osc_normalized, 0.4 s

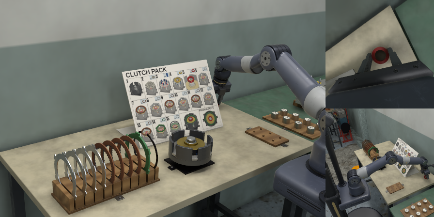R 782 -106 26, 29 -6 -96, -19 -98 0, 48. Base. Camera -614 1181 749, 76 -53 -38, -56 -83 5

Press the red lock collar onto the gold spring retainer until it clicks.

[-0.374, 0.035, 0.318, -0.001, -0.003, 0.000, 0.29, 0.000, 0.000, 0.000]
